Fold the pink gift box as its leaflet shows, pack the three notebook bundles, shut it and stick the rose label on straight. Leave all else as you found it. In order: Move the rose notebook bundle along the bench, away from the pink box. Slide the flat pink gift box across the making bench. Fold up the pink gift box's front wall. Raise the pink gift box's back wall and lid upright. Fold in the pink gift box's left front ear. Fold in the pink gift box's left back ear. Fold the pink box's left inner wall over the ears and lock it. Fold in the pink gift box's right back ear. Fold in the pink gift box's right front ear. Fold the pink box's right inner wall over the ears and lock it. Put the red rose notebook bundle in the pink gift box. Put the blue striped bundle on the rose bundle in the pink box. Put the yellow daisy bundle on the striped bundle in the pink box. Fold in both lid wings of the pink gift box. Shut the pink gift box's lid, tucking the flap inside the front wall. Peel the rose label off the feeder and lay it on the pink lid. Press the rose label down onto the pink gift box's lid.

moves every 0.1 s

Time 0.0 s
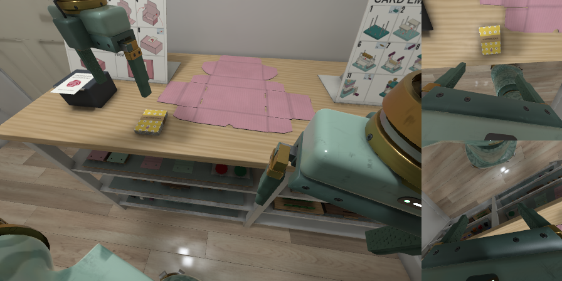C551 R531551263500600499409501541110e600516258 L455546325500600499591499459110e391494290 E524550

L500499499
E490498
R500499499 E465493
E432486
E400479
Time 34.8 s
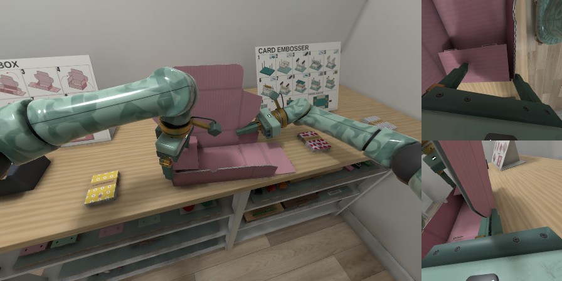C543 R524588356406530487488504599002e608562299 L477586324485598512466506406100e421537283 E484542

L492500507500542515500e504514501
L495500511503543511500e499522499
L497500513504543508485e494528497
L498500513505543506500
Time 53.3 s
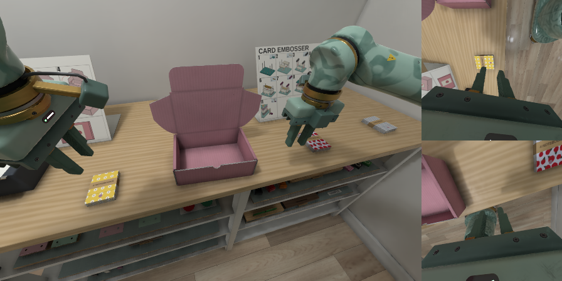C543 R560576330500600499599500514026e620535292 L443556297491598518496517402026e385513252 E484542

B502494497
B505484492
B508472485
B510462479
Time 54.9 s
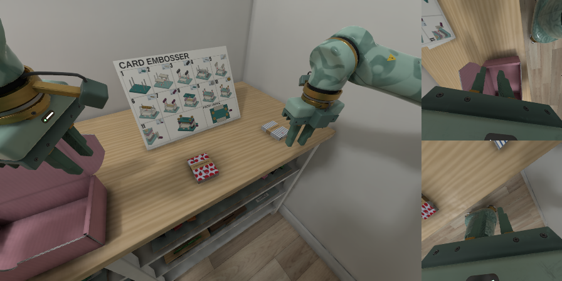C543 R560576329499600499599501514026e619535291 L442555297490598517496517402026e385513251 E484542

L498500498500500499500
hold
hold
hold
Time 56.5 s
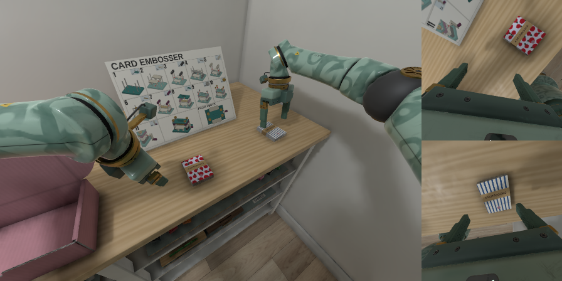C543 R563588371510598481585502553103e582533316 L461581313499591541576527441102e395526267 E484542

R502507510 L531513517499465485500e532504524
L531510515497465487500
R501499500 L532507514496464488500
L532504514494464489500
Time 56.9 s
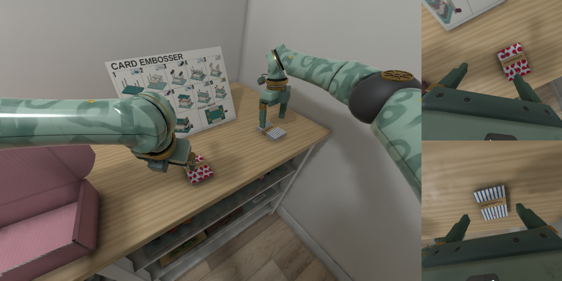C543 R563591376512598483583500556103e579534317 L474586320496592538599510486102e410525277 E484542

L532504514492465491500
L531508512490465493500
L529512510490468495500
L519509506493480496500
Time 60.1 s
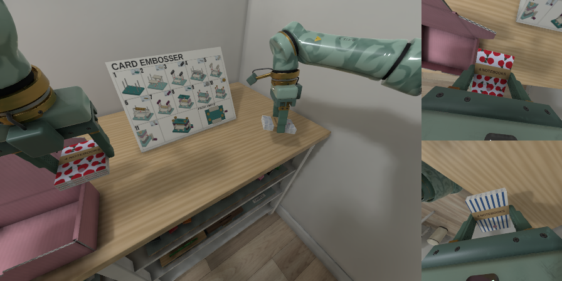C543 R556576350512598483517515597070e598524308 L444556298491598519589499546070e388503248 E484542

L500499500500500501500
hold
B497504502
B493512505
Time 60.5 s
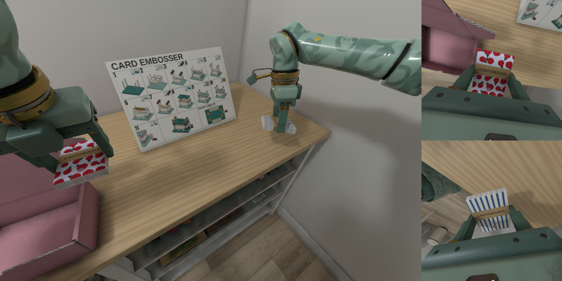C543 R556576350512598483517515597070e598523307 L443555298490598518589500546070e388503248 E484542

B488521509
B483530512
B479536516
B475542518
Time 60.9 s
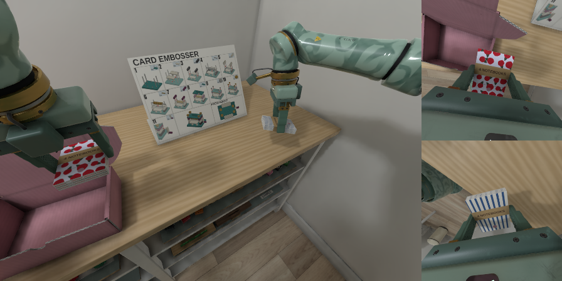C543 R556576350512598482517515597070e596523306 L443555298490598518589500546070e386503245 E484542

B472547520
B470550521
B470551522
B470550522
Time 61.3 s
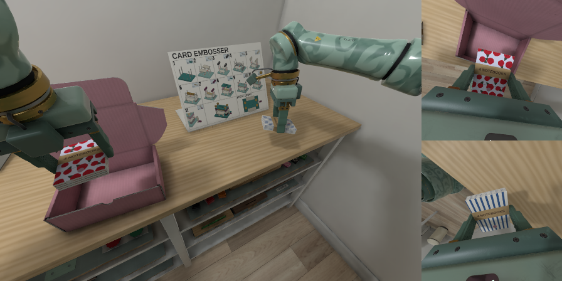C543 R556576350512598483517515597070e598523307 L444555298491598518589500546070e388503248 E484542

B471549521
B473545520
B476540518
B480534515
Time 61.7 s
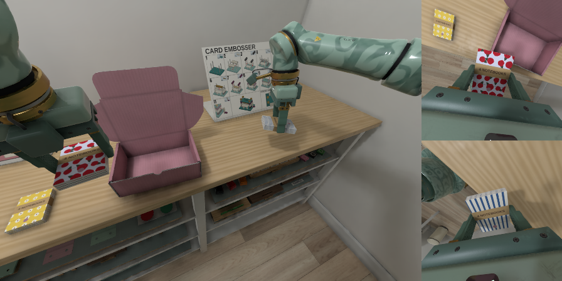C543 R556576350512598483517515597070e599524308 L444555298491598518589500546070e389503248 E484542

B484527511
B489519508
B494510505
hold
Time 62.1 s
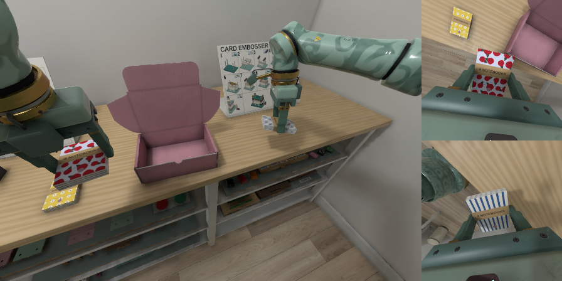C543 R556576350512598483517515597070e599524308 L444555298491598519589500546070e389503248 E484542

hold
hold
hold
hold
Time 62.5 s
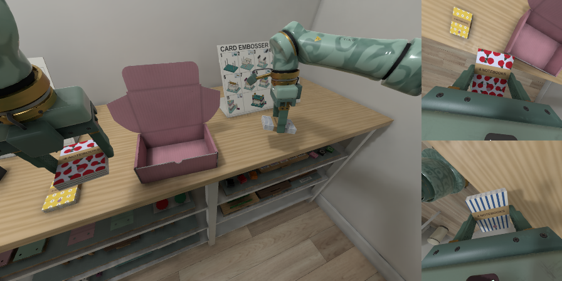C543 R556576350512598483517515597070e598524307 L444555298490598518589500546070e388503248 E484542

hold
L502500502
R502499497500501500500 L512502515500503500500
R504499495 L524506530500506500500
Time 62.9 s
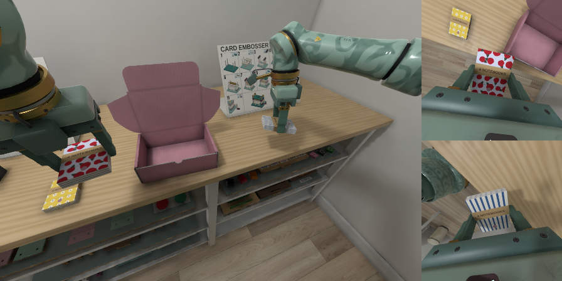C543 R556576350512598483518515597070e599524307 L445556300491598518590500544070e390503251 E484542

R505500496500501500500 L530514539500507500500
L531521542501506499500
L530523542501506499500
L531522543501506499500
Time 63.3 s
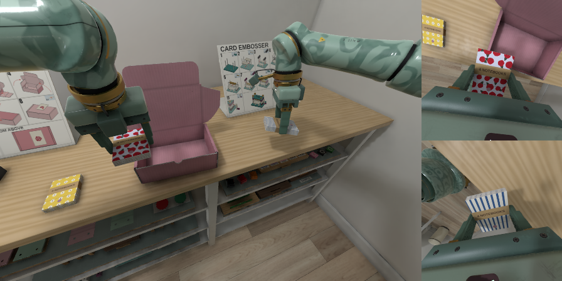C543 R557576349512598482518515597070e600524306 L457564317492598518593501536070e402509266 E484542

L533520543501506499500
L533519543501506500500
L529521541501506500500
L524526536502505500500
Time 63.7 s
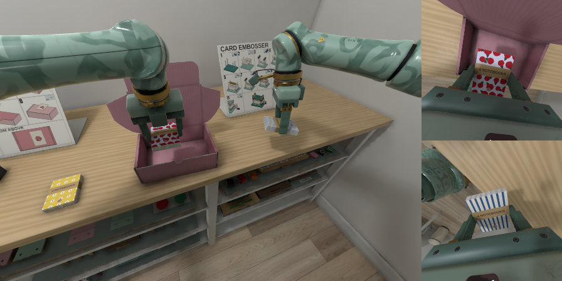C543 R557576349512598482518515597070e600524306 L469571333493598519596501529070e418518278 E484542

L514531522
L505534508
L501536501501500499500
L500537500
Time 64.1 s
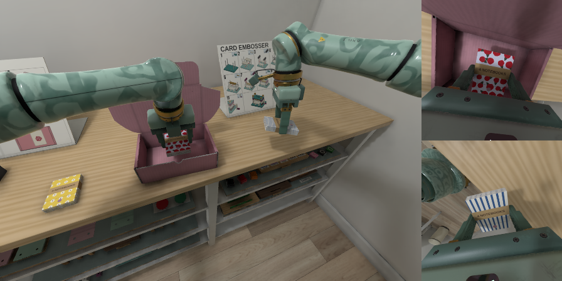C543 R557576349512598482518515597070e600524306 L474587341494598520597500526070e422528282 E484542

L500537500
L500534499
L500523499
R497499498502500502500 L500512499500500500519
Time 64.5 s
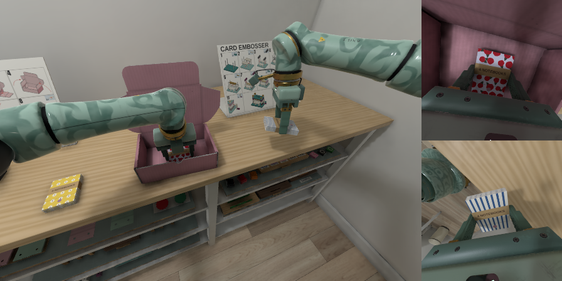C543 R557576349512598482518515597070e600524306 L474600341495598520597500525070e422536283 E484542

R486499495510499510500
R475498492517498520500 L500499499
R474497494513499530500 L500491498
R480497499505499537500 L501480498
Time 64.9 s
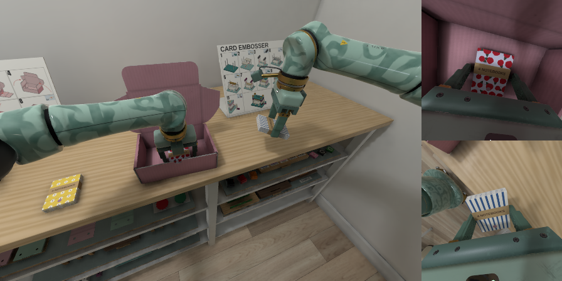C543 R549576347488599499514503599070e610531301 L474600341494598520597500525089e422536283 E484542

R486494505499496540500 L501468498
R487489508498492540500 L501461497
R481484509502486537500 L500457496
R477483508506483532500 L500459496
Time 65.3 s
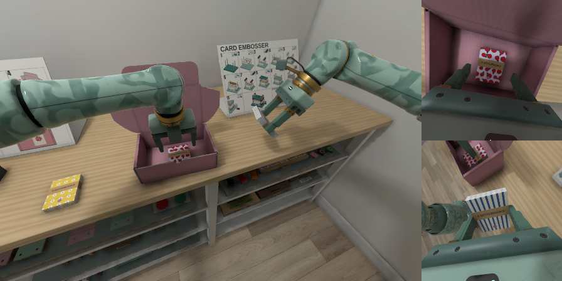C543 R542573350439579494500507600070e617540295 L474585340495598520597500525089e422527282 E484542

R484488505506489520500 L500474498
R493495502503496508500
hold
hold
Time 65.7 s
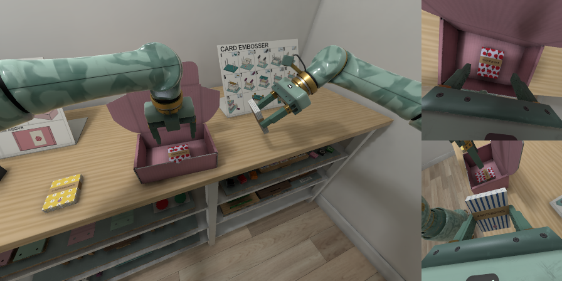C543 R538570351426567492489501599070e616543296 L474579339495598520597500526089e422523281 E484542

R481496498509487501500 L479493489497510499500
R461493496519475501500 L458486479495520497500
R449494494524469497500e467490528 L443488473493526495500
R451497493525470493500e464486527 L441494471493529495500
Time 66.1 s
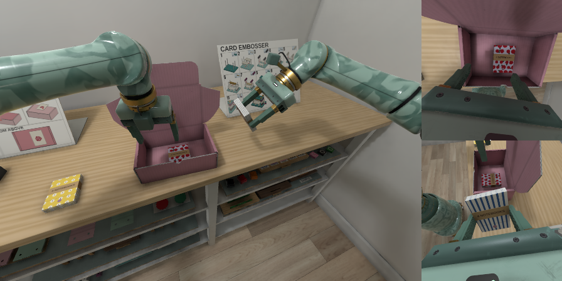C543 R528568351429569486467484593070e608541303 L463576334501599516600498508089e406524275 E484542

R456500492524470490500 L442497470494531495500
R457502490524471488500 L442498470496531495500
R456503490524471486500 L440500471499531495500
R457504490523472485500 L440500472501531496500
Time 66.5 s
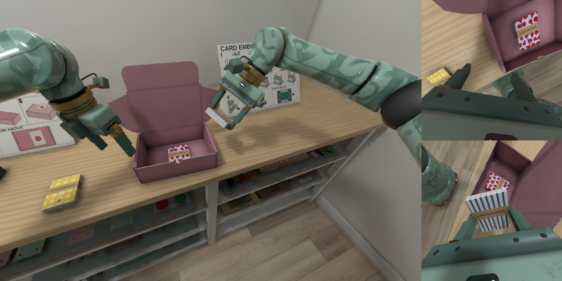C543 R509569348447584485428466560070e591534313 L440575322513599506593490466089e386532260 E484542

R458506489523472484500 L442501472504530498500
R459507489522472483500 L447503474506523500508
R459509489522472482500 L458511481506500502500
R460511489522473482500 L468519489506475503506
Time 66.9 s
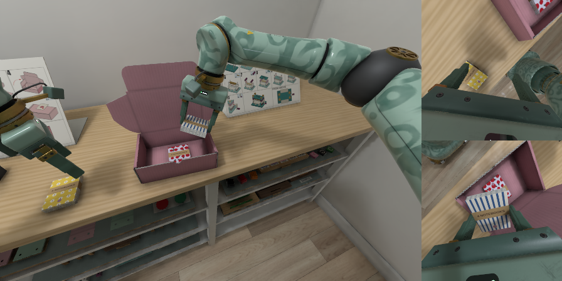C543 R489572344477597500403477508070e568524317 L415577311518598508578491438097e374538243 E484542

R463513491521475484500 L476523493505462503500
R468517492518478485500 L480521495504459503500
R480528495511487491500 L484515497503459503500
R493539498505495497500 L487509499501459502500
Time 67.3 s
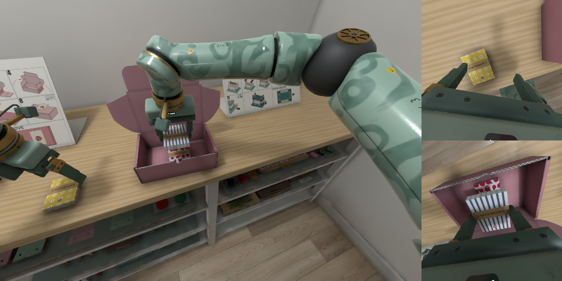C543 R476580341495598520403500475070e549520316 L406586309504598521599498489103e371540234 E484542

R500545500 L491510500500460501500
R501543500 L493514501499464501500
R500529499 L495511500500477501500
R501514499500500500519
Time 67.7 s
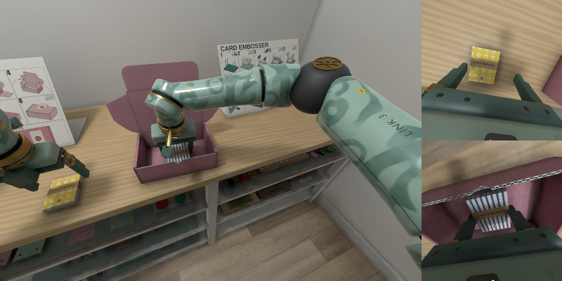C543 R476596341495598520403501474070e548530317 L403590309493598520594500534103e371539236 E484542

R501503499
hold
hold
R500496500
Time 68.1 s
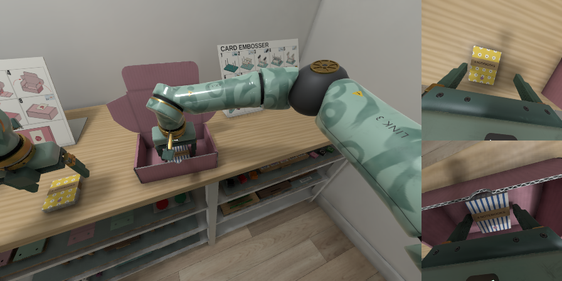C543 R476598341495598521403501474089e548530318 L403590309492598520593500537103e371539235 E484542

R501484499
R501471497
R502457496
R502453495
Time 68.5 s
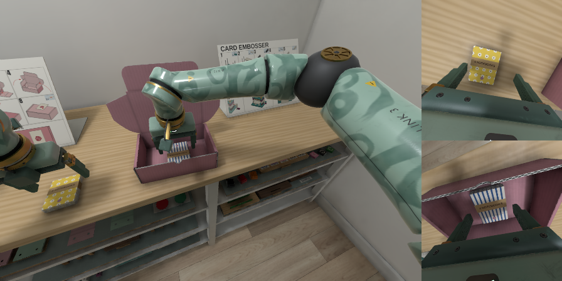C543 R476590340495598521403500474089e549524317 L403590309492598520593500537103e371539235 E484542

R501468496
R500487498
hold
hold
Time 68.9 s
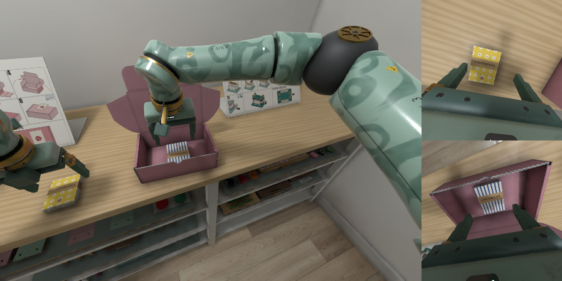C543 R476579339495598521403500475089e550519315 L403590309492598520593500537103e371540235 E484542

hold
hold
L501499500
hold
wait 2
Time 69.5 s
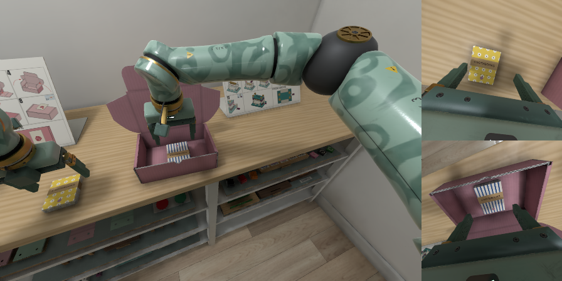C543 R476579339495598520403500475089e549519315 L403590309492598520593500537103e371539236 E484542

R523494494498506501500 L492505497500501500500
R547488489495513502500 L485512495
R561489486493516503500 L489522496500501500500
R564494485492517503500 L496528498
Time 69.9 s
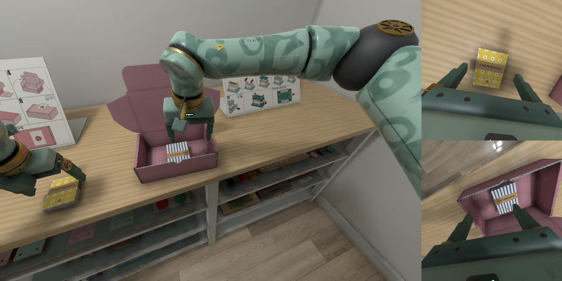C543 R491576336495599516401497489089e565517316 L399595308492598520593500536103e370542233 E484542

R565498485492519502500e564509492 L499523500
R566498485491519501500e561510487 L500511500500500500460
R566498485492519499500e557507482 L501502499500500500460
R565498486493519498500e553503477 L501498499500500500466
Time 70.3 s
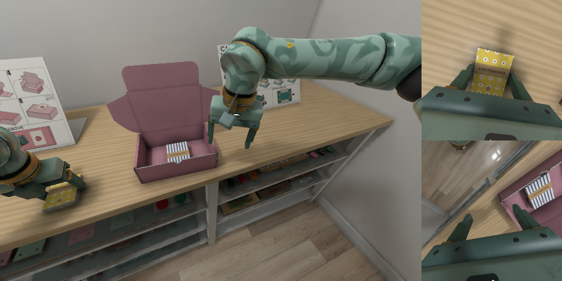C543 R518576329495600506401494516089e590521310 L399602308492598520593500536070e370545233 E484542

R563500487494518496500 L500485499
R557500488495516496500 L503471501
R536500491497510497500 L517465506500501500500
R514500496499504498500 L533468512500502500500
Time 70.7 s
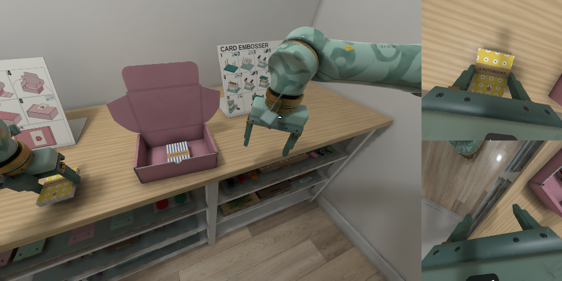C543 R539576325499600500407499536089e607523301 L401592309493598520594500535070e370541235 E484542

L545474518500503500500
L552478520500503499500
L555481521501503499500
L554482521
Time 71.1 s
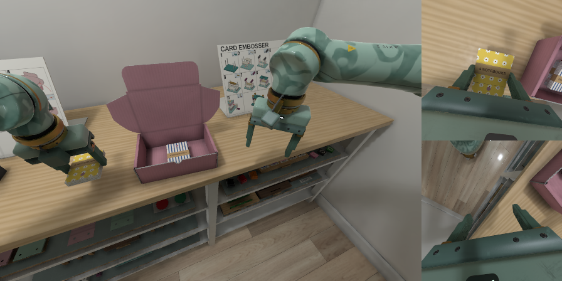C543 R539576324500600500407500537089e607522301 L422583317494598520595500532070e379535251 E484542

L554484522500502499500
L555485522500502499500
L555486522500502500500
L555487522501502500500e543492534
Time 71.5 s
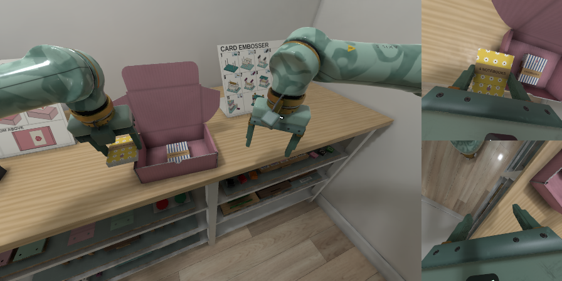C543 R539576324500600500407500537089e607522301 L444577327494598520595500530070e394528267 E484542

L556490523501503500500
L555495524
L552502525500502500500
L546508523500502500500
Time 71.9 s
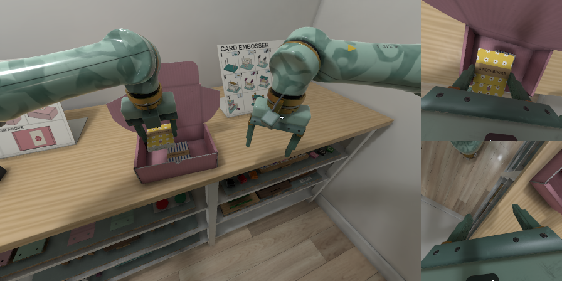C543 R539576324500600500407500537089e607522301 L467575337494598520596500527070e415527279 E484542

L527508514
L509503505
hold
hold
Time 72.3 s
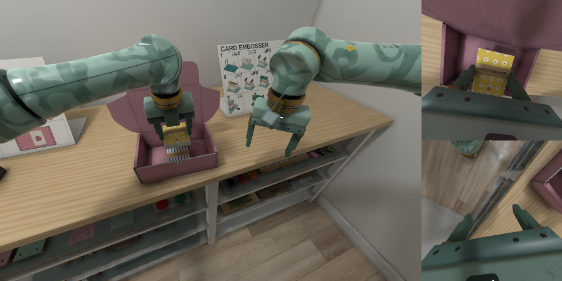C543 R540576324500600500407500537089e607522301 L474577341494598520597500526070e422528282 E484542

L500500500
hold
R500496508497503506479 L500508499
R498489524492508516500 L499522499
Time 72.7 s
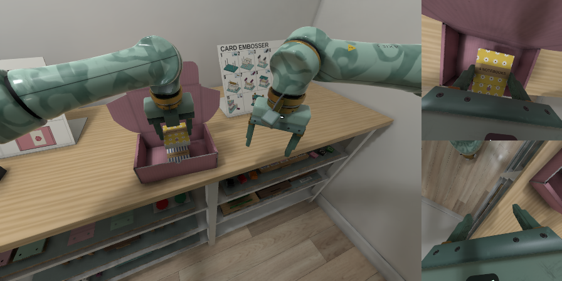C543 R540575326497600499408498538087e608523301 L474578341494598520597500526070e422529282 E484542

R494486538487514523467 L499533500
R487489546483518523500 L499536501
R479490547482523518488 L499530500
R473488548482527511500 L499518500
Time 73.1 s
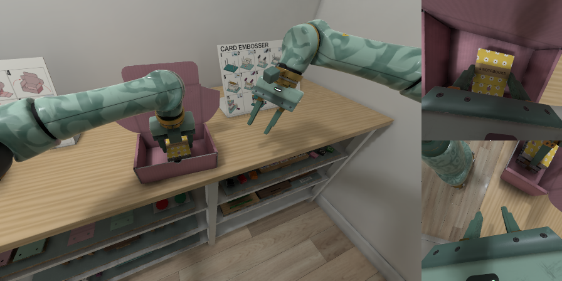C543 R535571343466592482424484562042e605528304 L473592341494598520597500525070e421537283 E484542

R470484546485530503500 L500507499500500500519
R469480544489532495500
R469479541495531489500 L500496499
R471479539500528485500 L500483498
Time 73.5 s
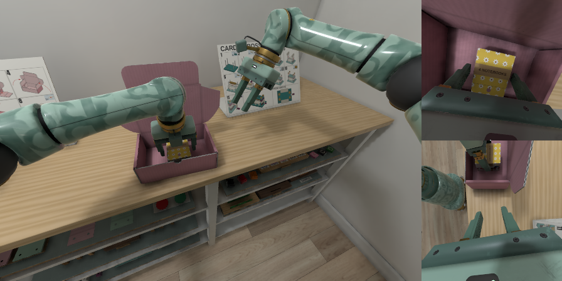C543 R523564362461591484458498591042e586524313 L474593340494598520597501525089e421538283 E484542

R478483529502520487500 L500471497
R489491515502510493500 L501462496
L490458494499508499481
L471461491497521498500
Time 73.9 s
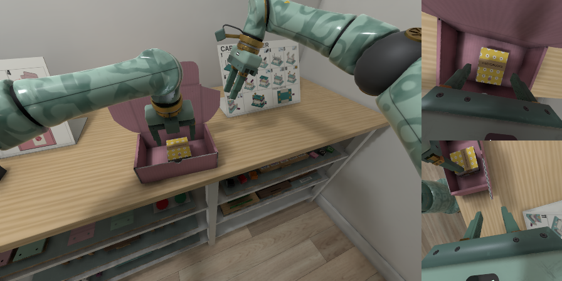C543 R518559371470595491475501597042e572519315 L472579339495598520598500522074e419530281 E484542

L451467490495532498484
L441473490494536498500e460507482
L440478491494538499488
L442481492495539499500
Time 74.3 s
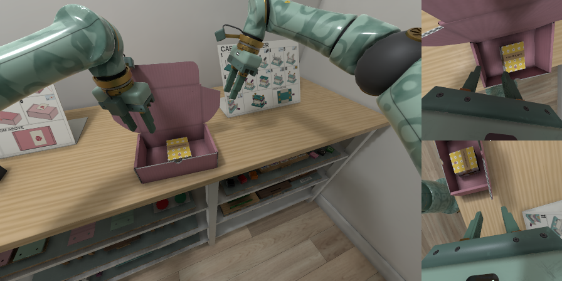C543 R518559371470595492474500597042e573519315 L454568336506599513598497481047e404531274 E484542

R500499499 L445482496497541499494
L449484501499541498500
L457487508502540498500
L466491514504539499500
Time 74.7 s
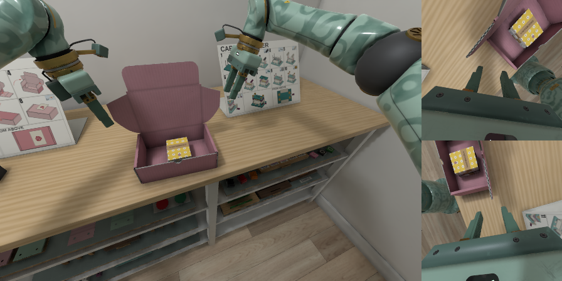C543 R518559371470595492474500597042e573519315 L430561336515599504566493426040e398532271 E484542

L476494521506536499500
L485496528507531499500
L493499525506522500500
L499501512503511501500
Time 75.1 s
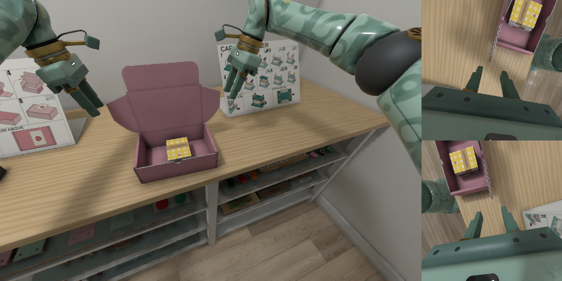C543 R518559371470595492474500597042e573519315 L423559345519598504528499404040e407532276 E484542

L500500503
L500500500501500500500
hold
hold
